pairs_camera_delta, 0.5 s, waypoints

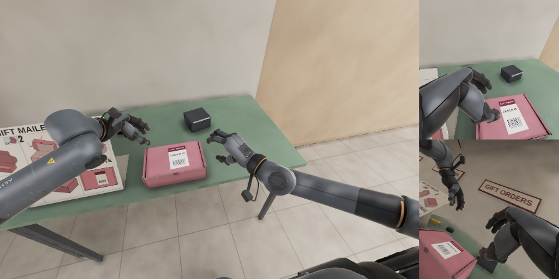R 20 32 556, -57 7 82, -38 -90 -20, 49, tips 17 14 124, 27 80 125, 6 80 125, -13 40 67. L -222 -15 565, 55 44 71, 35 65 -68, 50, tips 17 -14 124, 27 -80 124, 6 -80 125, -13 -40 67. Base. Camera 614, 0 -72 -70

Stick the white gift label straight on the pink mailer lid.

done
